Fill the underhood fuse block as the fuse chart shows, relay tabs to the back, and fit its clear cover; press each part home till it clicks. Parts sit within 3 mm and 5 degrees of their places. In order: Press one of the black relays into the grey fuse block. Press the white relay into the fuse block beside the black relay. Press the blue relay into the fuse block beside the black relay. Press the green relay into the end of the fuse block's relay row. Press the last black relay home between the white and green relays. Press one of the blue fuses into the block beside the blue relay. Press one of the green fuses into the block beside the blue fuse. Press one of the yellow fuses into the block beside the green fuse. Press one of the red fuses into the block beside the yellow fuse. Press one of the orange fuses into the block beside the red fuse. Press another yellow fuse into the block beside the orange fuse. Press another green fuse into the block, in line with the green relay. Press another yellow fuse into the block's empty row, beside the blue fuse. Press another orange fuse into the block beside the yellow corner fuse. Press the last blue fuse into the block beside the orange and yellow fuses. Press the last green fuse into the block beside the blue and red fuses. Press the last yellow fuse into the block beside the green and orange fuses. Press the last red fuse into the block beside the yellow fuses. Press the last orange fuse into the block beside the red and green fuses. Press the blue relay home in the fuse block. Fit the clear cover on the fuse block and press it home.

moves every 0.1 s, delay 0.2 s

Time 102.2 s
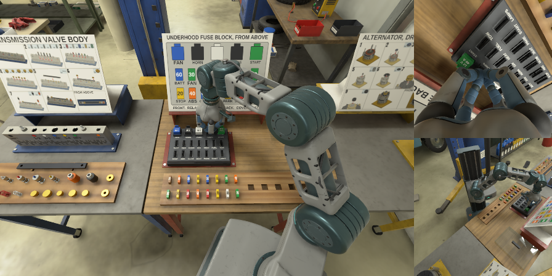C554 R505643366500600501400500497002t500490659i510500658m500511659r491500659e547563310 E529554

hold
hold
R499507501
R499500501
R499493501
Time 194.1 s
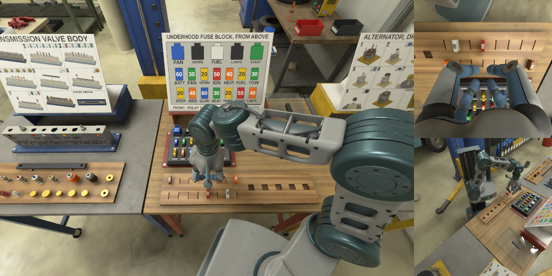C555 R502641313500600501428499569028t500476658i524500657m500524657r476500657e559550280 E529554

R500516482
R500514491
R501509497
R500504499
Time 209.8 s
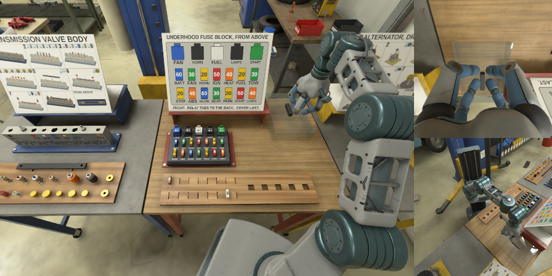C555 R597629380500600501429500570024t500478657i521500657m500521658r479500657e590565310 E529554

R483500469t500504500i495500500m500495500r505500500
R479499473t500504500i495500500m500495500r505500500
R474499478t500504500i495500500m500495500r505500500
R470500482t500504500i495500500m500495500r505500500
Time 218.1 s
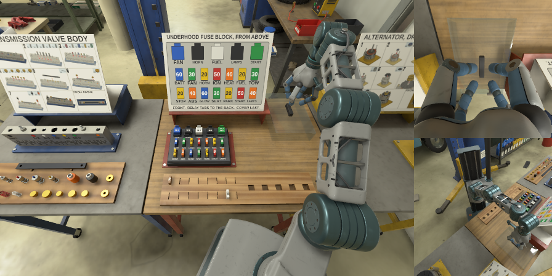C555 R597629397500600499429500570040t500471657i530500658m500530658r471500658e586575327 E529554

hold
hold
R502511501e505507500
R503523502
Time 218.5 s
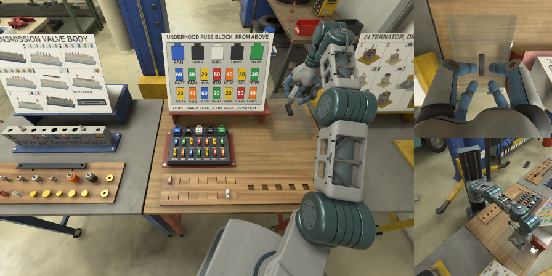C555 R597629398500600500429500570040t500471657i530500658m500530658r471500658e586576327 E529554

R503532502
R501533501
R499528500
R500519500
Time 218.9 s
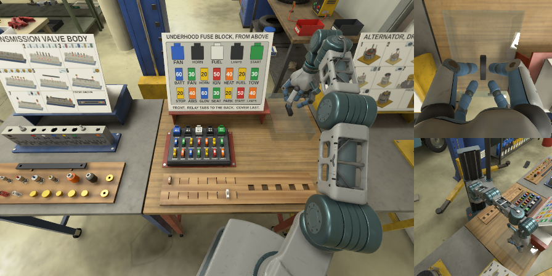C555 R598637398500600500429500570040t500471657i530500658m500530658r471500658e588580327 E529554

R500510500
R500503500
hold
Rt500505500i493500500m500493500r506500500
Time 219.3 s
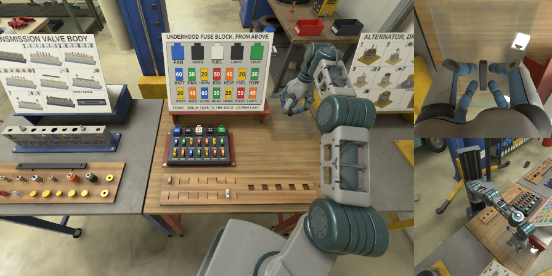C555 R598646398500600500429500570040t500471657i530500658m500530658r471500658e588581327 E529554

Rt500511500i488500500m500488500r512500500
Rt500506500i494500499m500494499r506500499
Rt500506497i489500495m500490495r510500495
Rt500513492i477500487m500477487r522500487
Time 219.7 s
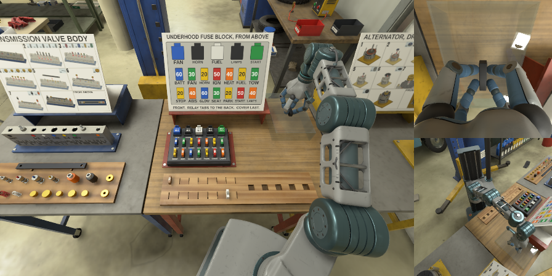C555 R598646399500600500429500570027t500477658i523500658m500523658r477500658e588581327 E529554

Rt500521487i466500478m500466478r533500479
R500498500t500521488i467500478r533500479
R500494500t500519489
R500489500
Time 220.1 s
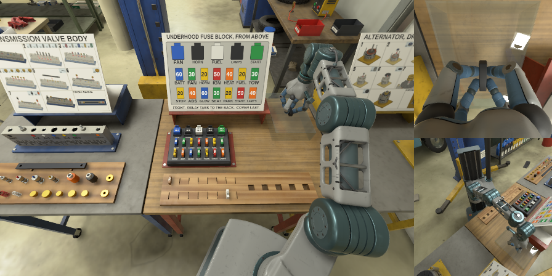C555 R598646398500600500429500570021t500480655i520500656m500520656r480500656e588581327 E529554

R500486500
R500485499
R501489499
hold
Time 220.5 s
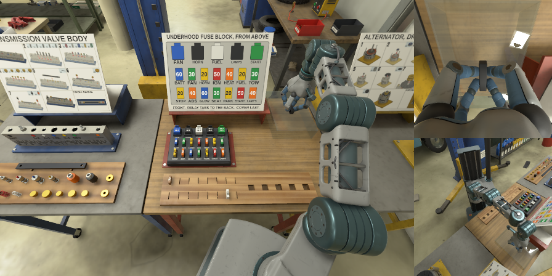C555 R598642399500600500429500570021t500480655i520500656m500520656r480500656e588581327 E529554

hold
hold
R500492499e497494500
R500482498e495487499
R499472493e494479495
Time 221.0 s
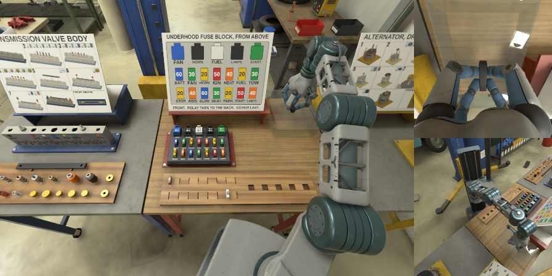C555 R598640398500600500429500570021t500480655i520500656m500520656r480500656e587580327 E529554

R499467487
R499469480
R499473475
R498478467e499467467
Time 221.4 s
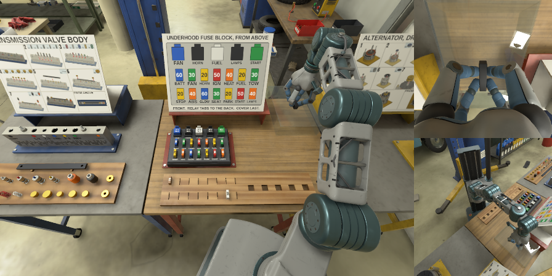C555 R598631396500600500429500570021t500480655i520500656m500520656r480500656e586573325 E529554

R495481460500502500500e498464460
R490486454499511500500e497468454
R485490451499521501500e497471452
R479495452499531501500e495475452
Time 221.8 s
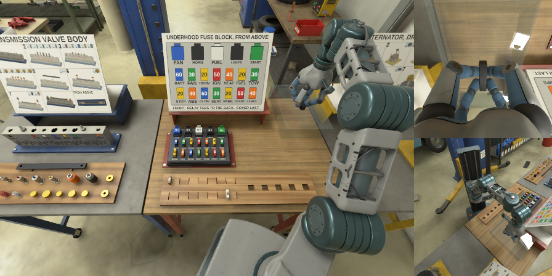C555 R597621383500600501429500571021t500480655i520500656m500520656r480500656e586560311 E529554

R472497454499536500500
R464498460499538500500
R458499466499539501500
R452499474499539501500
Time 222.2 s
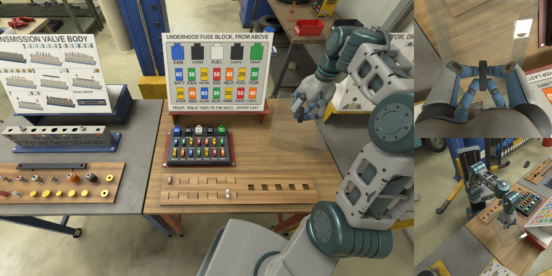C555 R588619363501600501463500593021t500480655i520500656m500520656r480500656e583548290 E529554

R448499481499538501500
R445499488499538501500
R445499494500538500500
R444498499500537500500
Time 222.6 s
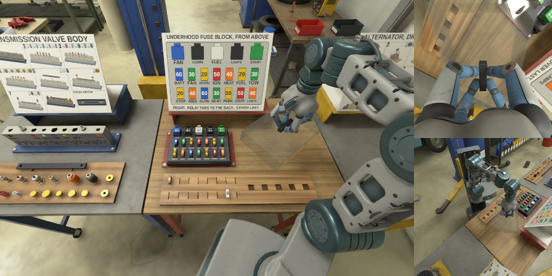C555 R569619351500600501518499598021t500480655i520500656m500520656r480500656e577545279 E529554

R443499501499532501500
R443499504500520501500
R444499506
R443499507
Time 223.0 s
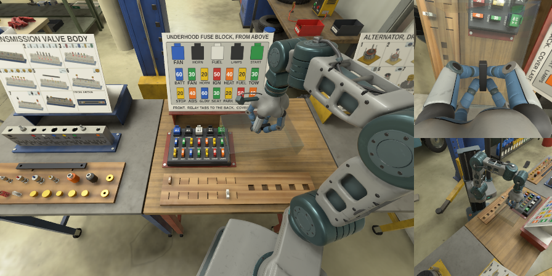C555 R546619349500600500565500576021t500480655i520500656m500520656r480500656e569544281 E529554

R444499508
R444499508
R444500507
R447503505
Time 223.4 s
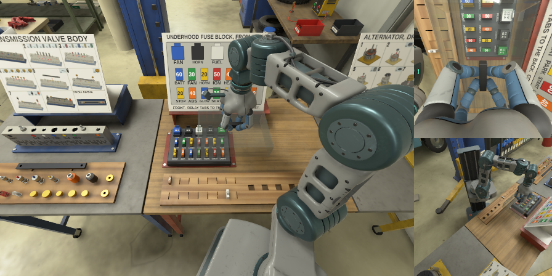C555 R522619352501600500570499572021t500480655i520500656m500520656r480500656e557545289 E529554

R452508504
R463514502
R475519500
R488520500
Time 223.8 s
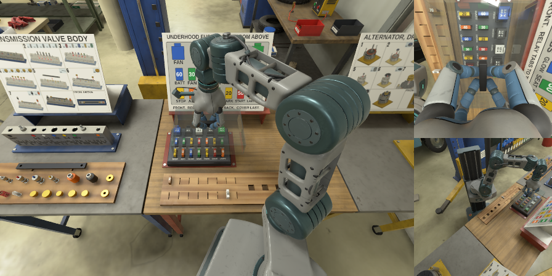C555 R500621354500600500569500572021t500480655i520500656m500520656r480500656e543548297 E529554

R497519500
R501517500
R501515499t500518491m500468479
R500513499
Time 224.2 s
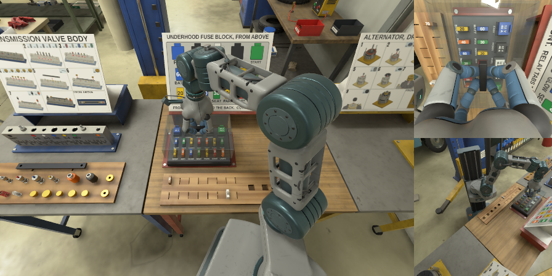C555 R493629354500600500569500572021t500480655i520500656m500520656r480500656e538550300 E529554

R500512500
R501511500
R501510499
R501509499
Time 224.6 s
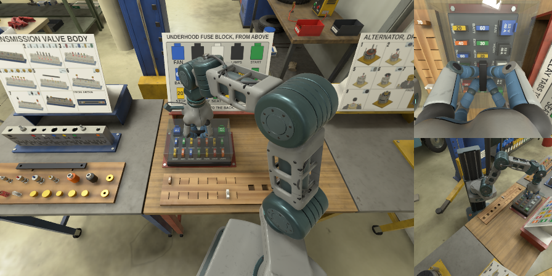C555 R493636354500600500569500572021t500480655i520500656m500520656r480500656e537550301 E529554

R501509500
R501510500e501504505
R501513500
Rt500519489
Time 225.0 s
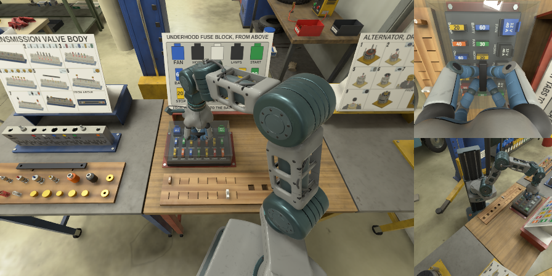C555 R493639355500600501569499572021t500480655i520500656m500520656r480500656e537551302 E529554

hold
R501508500
R501503500
R501499500
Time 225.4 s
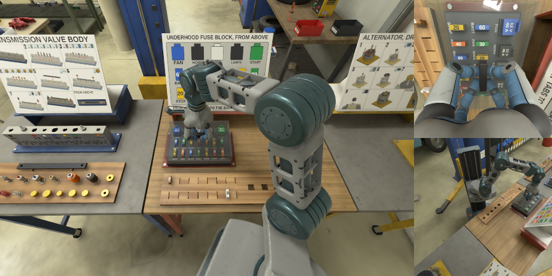C555 R493639355500600501569499572021t500480655i520500656m500520656r480500656e537551302 E529554

R501495499499500500500
R501494499
hold
hold
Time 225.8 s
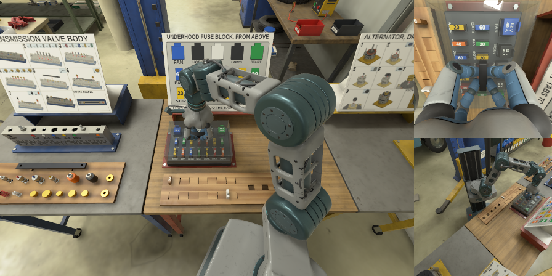C555 R493639354500600500569500572021t500480655i520500656m500520656r480500656e538551301 E529554

R501498499t500510495i483500491m500483491r517500491
R501499499t500499500i500500499m500500499r500500499
Rt500498500i502500500m500502500r498500500
Rt500496500i503500500m500504500r496500500
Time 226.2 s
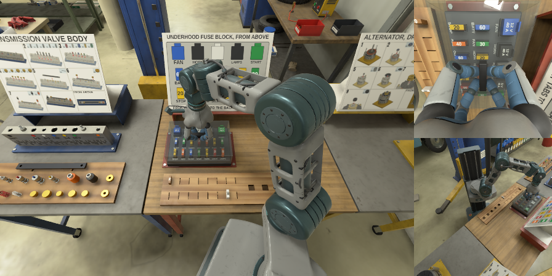C555 R493639354500600500569500572022t500479655i521500656m500520656r479500656e538551302 E529554

R501493500t500490500i511500500m500511500r490500500
R500485499t500487502i513500501m500513501r487500501
R501476499t500492502r491500501
R504470498i504500501m500504501
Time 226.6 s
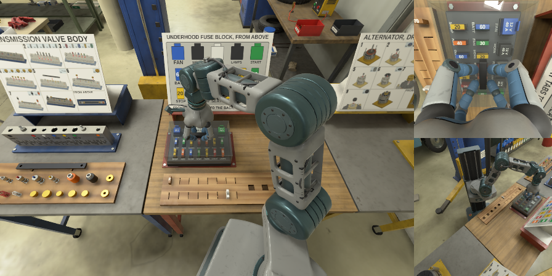C555 R493637354500600500569500572038t500471656i528500657m500528656r472500656e538551302 E529554

R511467494
R517469490
R525473485
R531478482
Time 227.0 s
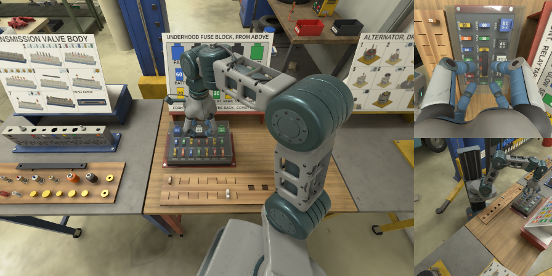C555 R496624352500600500569500572050t500466657i535500658m500535658r466500657e541549298 E529554

R537482479
R541485476
R543489475
R544491474
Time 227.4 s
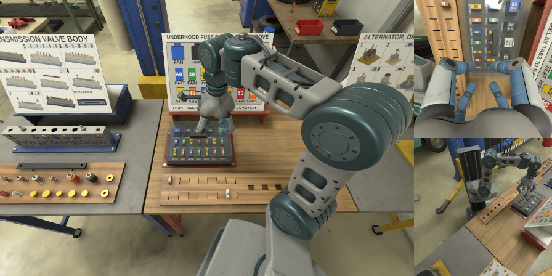C555 R510615345500600501569500572050t500466657i535500658m500535658r466500657e552545288 E529554

R545492474
R545492474
R541493476
R535494479
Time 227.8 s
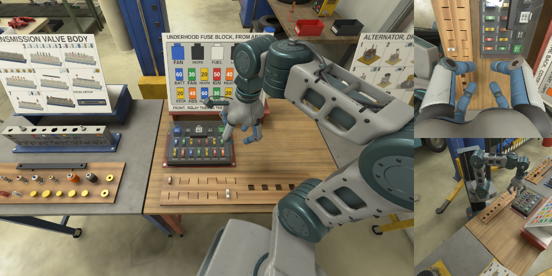C555 R528612334500600501569500572050t500466657i535500658m500535658r466500657e566544275 E529554

R525496485
R516498491
R508499496
R503499498
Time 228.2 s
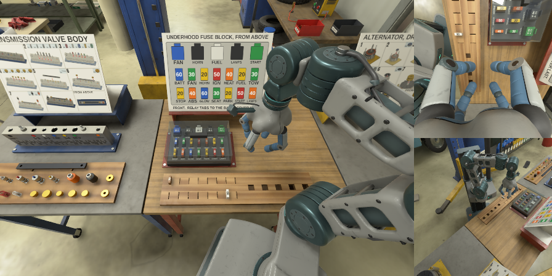C555 R541609326500600501569500572050t500466657i535500658m500535658r466500657e576545263 E529554

R501500499
hold
hold
hold
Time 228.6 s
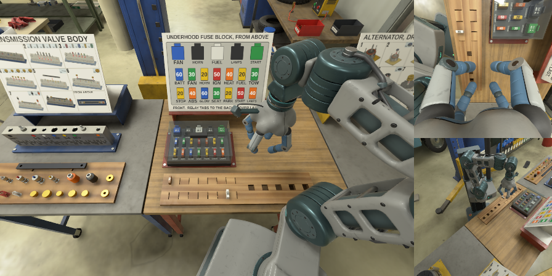C555 R543609325500600500569500572050t500466657i535500658m500535658r466500657e577546262 E529554

hold
hold
hold
hold
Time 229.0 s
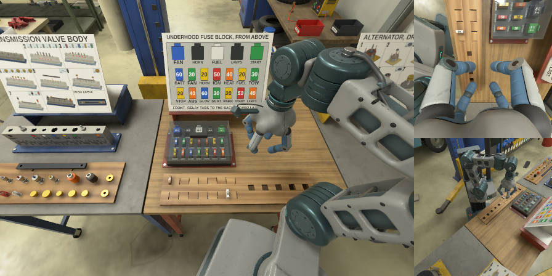C555 R543609325500600500569500572050t500466657i535500658m500535658r466500657e577546262 E529554

hold
hold
hold
hold
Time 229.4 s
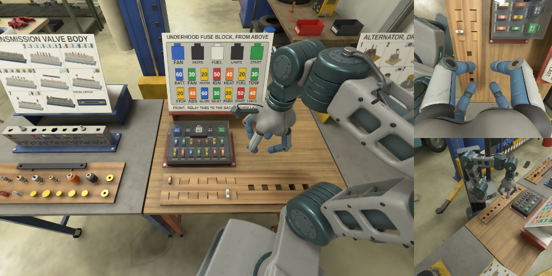C555 R543609325500600500569500572050t500466657i535500658m500535658r466500657e577546262 E529554

done
